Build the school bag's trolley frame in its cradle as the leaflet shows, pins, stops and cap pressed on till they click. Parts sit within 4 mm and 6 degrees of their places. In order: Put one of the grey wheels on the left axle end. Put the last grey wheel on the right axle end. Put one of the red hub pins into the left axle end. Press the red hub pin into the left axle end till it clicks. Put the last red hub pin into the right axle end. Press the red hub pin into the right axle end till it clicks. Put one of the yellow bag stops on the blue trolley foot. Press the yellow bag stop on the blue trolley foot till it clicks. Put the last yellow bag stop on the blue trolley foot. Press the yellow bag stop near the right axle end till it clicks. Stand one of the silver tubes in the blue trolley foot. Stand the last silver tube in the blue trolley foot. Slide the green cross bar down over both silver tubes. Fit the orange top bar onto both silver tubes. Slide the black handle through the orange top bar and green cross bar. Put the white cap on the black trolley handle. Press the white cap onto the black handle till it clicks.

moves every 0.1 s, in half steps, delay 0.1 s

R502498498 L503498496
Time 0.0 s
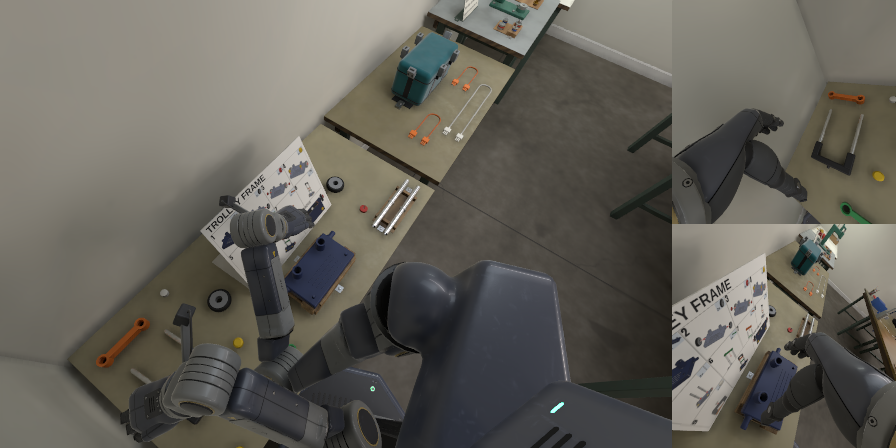C559 R487690347495600499556503583096t515488623i521606624m504606625r487607622l472604602e492681262 L446672254503600506594495534096t515512623i521394624m504394625r487393622l472396602e524670238

L502502488498506502500
L501506472495514505500
R501498496 L499512455493522507500
R501498496 L501514447491528507500
L501514443488532508500
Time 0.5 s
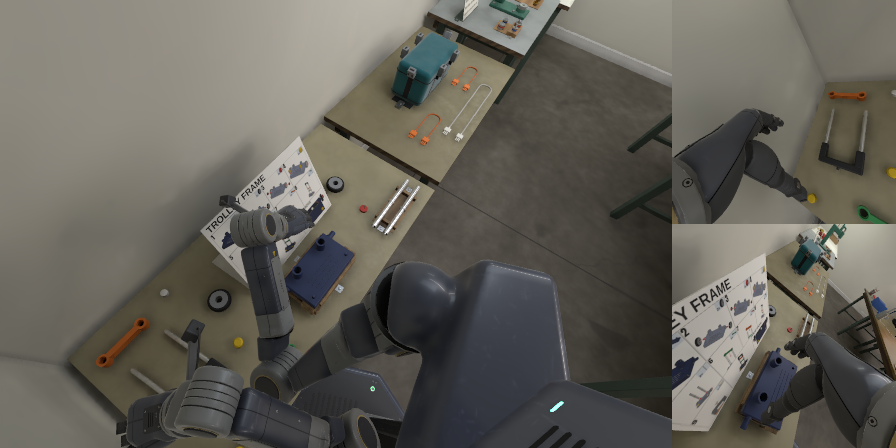C559 R487690347496600499556504583096t515488623i521606624m504606625r487607622l472604602e492681262 L446674247500600501598500522096t515512623i521394624m504394625r487393622l472396602e525675235

L501514443488532508500
L501516445488530508500
L501516447490530509500
L500514449490532509500e501532456
L500514449488532508500e501530456
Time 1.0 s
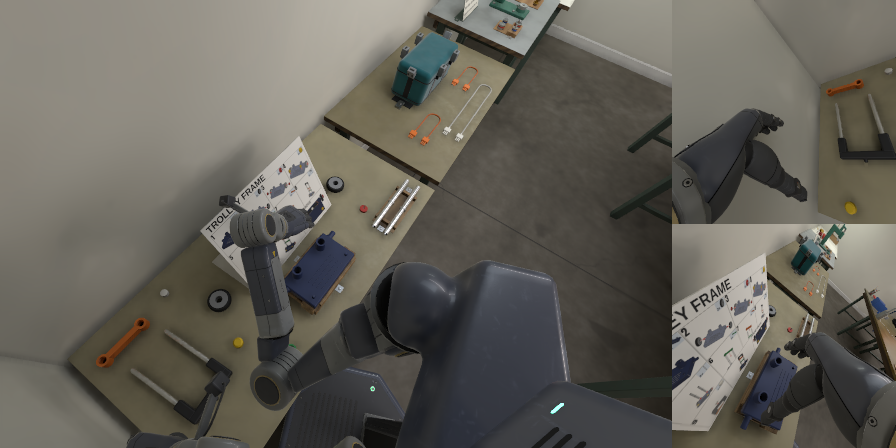C559 R487690347496600499556503583096t515488623i521606624m504606625r487607622l472604602e492681262 L445678232491599492599508491096t515512623i521394624m504394625r487393622l472396602e525686223

L502514454488530508500
L501512458488530508500
L500510464488530508500
L499508471488530508500
L498506486490530509500
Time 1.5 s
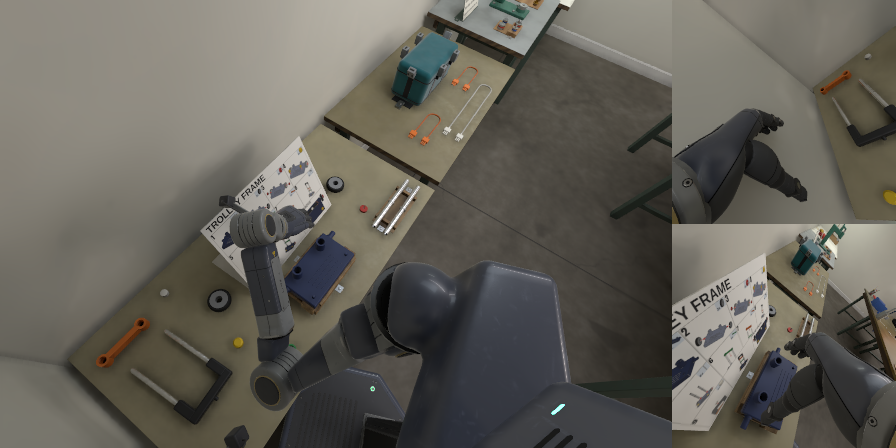C559 R487690347496600499556503583096t515488623i521606624m504606625r487607622l472604602e492681262 L444681221479597486591514461096t515512623i521394624m504394625r487393622l472396602e524694209

L500502500493526507500
L501500506493516505500
L501498504
L502498500500502500500
hold
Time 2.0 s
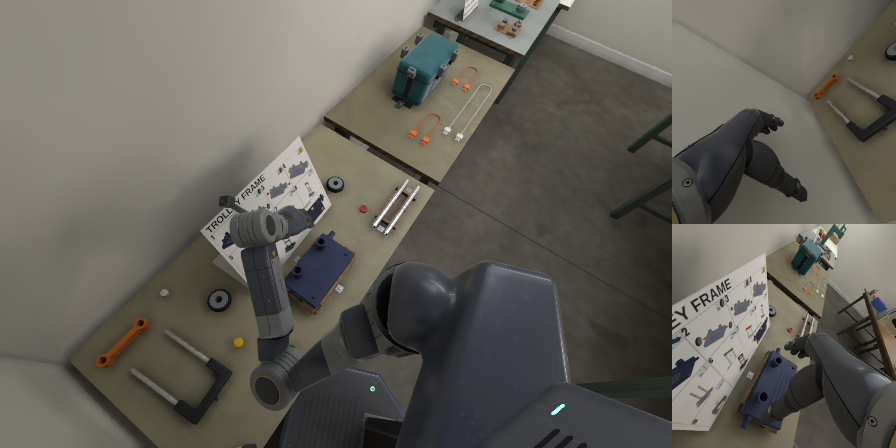C559 R487690347496600499556503583096t515488623i521606624m504606625r487607622l472604602e492681262 L443682221473595484583515446096t515512623i521394624m504394625r487393622l472396602e523697203

L502500498
hold
B498497498
B493491492
B487482485
B480473477
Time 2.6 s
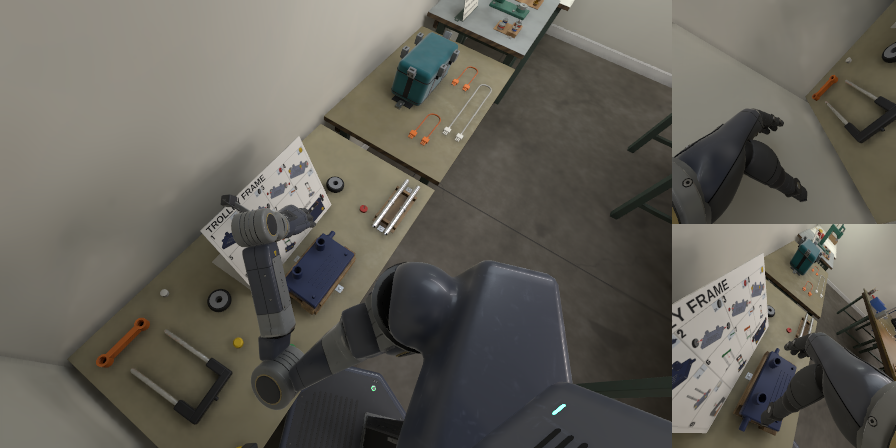C559 R489690348496600499557503582096t515488623i521606624m504606625r487607622l472604602e494681264 L444682223473595485582515445096t515512623i521394624m504394625r487393622l472396602e524697205

B474465470
B469459465
B465454461
B462451457
B461450455
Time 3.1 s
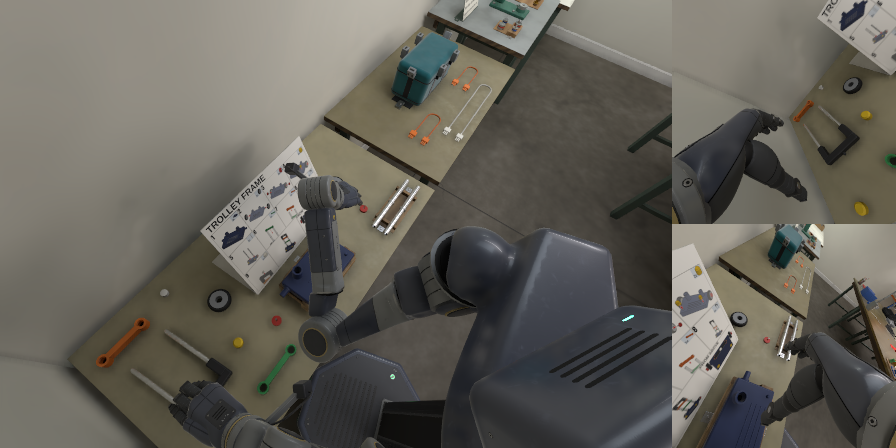C559 R523690371496600499566503575096t515488623i521606624m504606625r487607622l472604602e518681286 L465682252471595488575515436096t515512623i521394624m504394625r487393622l472396602e541697224

B461449455
B461450456
B463452459
B467456462
B471462467
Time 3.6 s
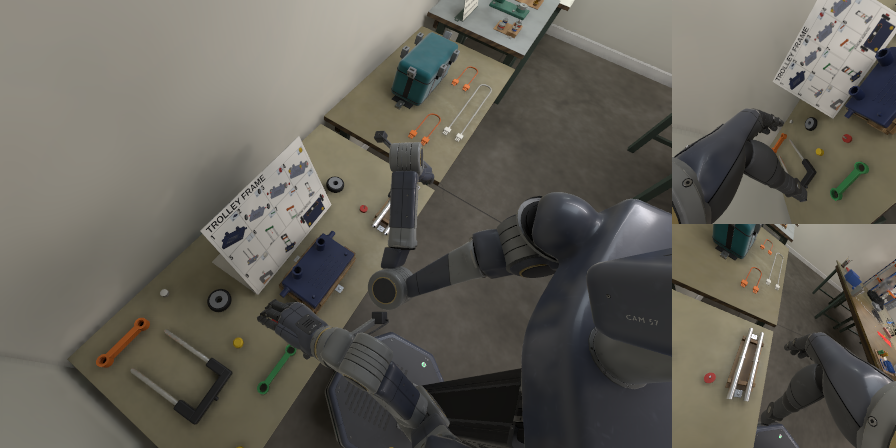C559 R576690395495600500578504563096t515488623i521606624m504606625r487607622l472604602e556681312 L498682288469595493563515424096t515512623i521394624m504394625r487393622l472396602e569697247

B476469473
B483476479
B489485486
B495494494
hold
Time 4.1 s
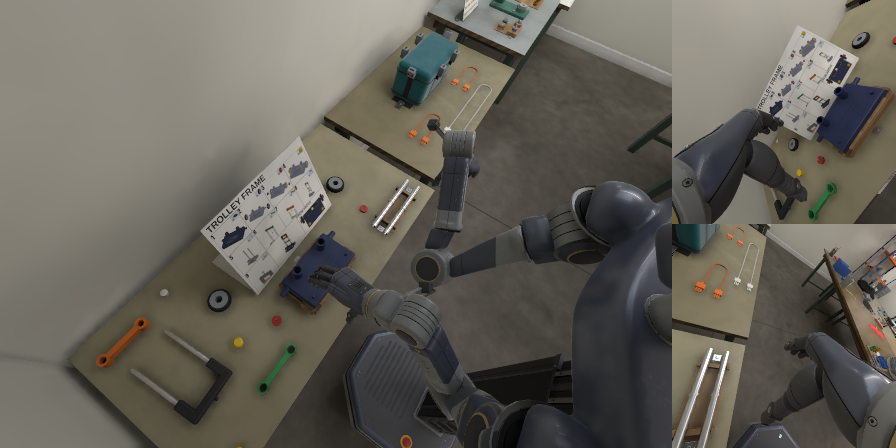C559 R608690405495600501584504555096t515488623i521606624m504606625r487607622l472604602e580681324 L520682305468595496556515418096t515512623i521394624m504394625r487393622l472396602e586697258

hold
hold
hold
hold
hold
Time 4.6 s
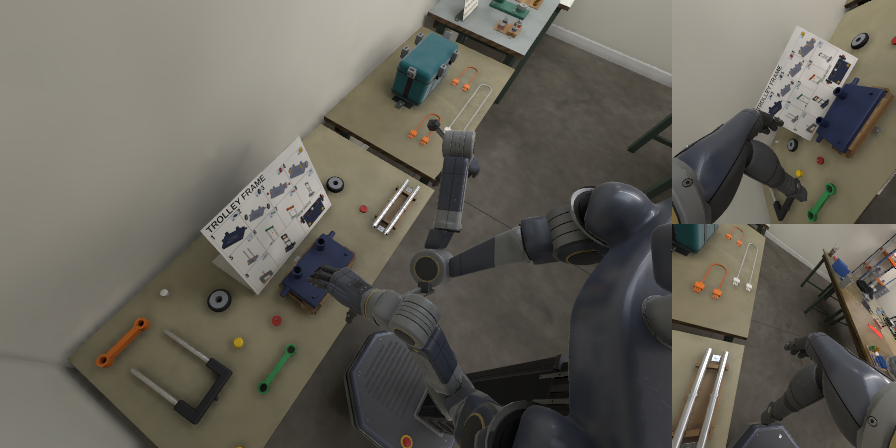C559 R607690404496600501584503555096t515488623i521606624m504606625r487607622l472604602e580681324 L519682305469595496556515418096t515512623i521394624m504394625r487393622l472396602e586697258

hold
hold
R500502498 L500502498
R502512498e500514500 L502512498e500514502
R502528498e498530502 L502528498e501530504
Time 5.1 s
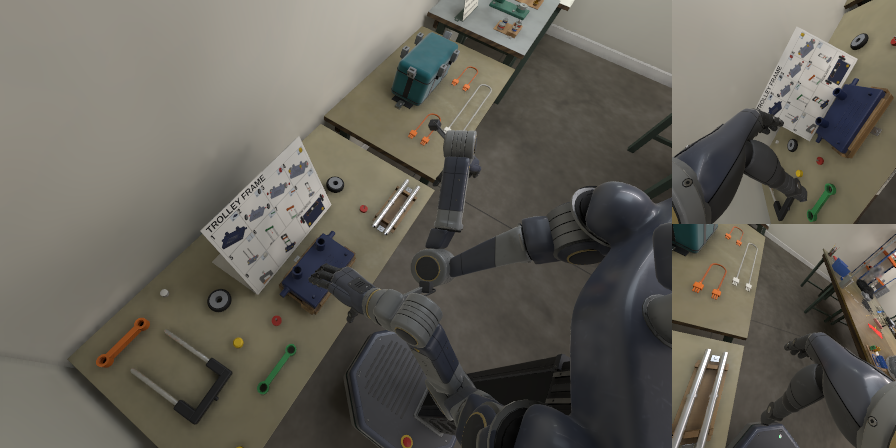C559 R608690404495600501584503555096t515488623i521606624m504606625r487607622l472604602e580681324 L519682305469595496556515418096t515512623i521394624m504394625r487393622l472396602e586697257

R500540498e500542500 L500542498e500542500
R500550498e505546497 L500550498e496546485
R500548498e505544497 L502548498e496546485
R502542498e502542498 L502544498e499542494
R502538498e498540502 L502538498e502540502
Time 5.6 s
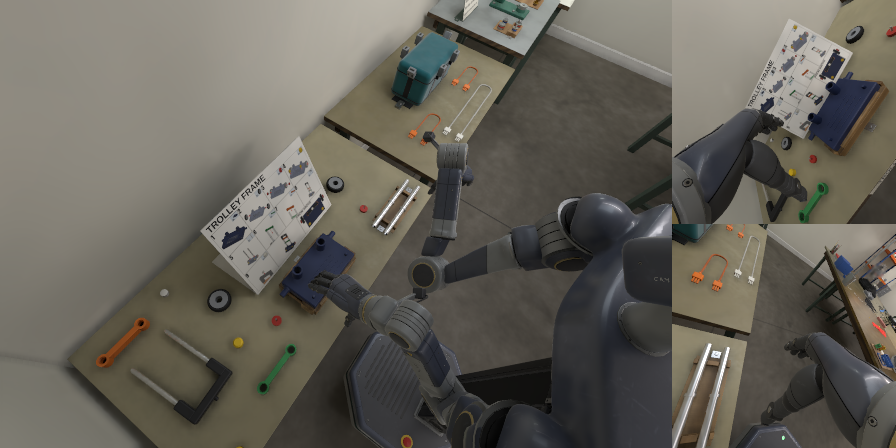C559 R608702404496600501584503555096t515488623i521606624m504606625r487607622l472604602e581692323 L520694305469595496556515418096t515512623i521394624m504394625r487393622l472396602e585708255

R502538498e500540500 L500540498e500540502
R500536498e498538502 L500538498e501538504
R500536498e498538502 L500536498e501538506
R500530498e495536503 L500530498e504536515
R500518498e493524505 L502518498e505524521
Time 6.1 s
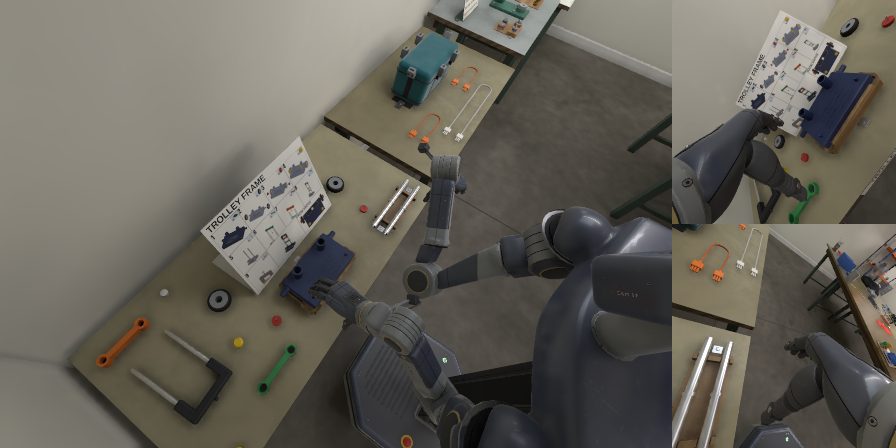C559 R608713404495600501584503555096t515488623i521606624m504606625r487607622l472604602e581703324 L520705305469595496556515418096t515512623i521394624m504394625r487393622l472396602e586719255

R502504498 L502504498
hold
hold
hold
hold
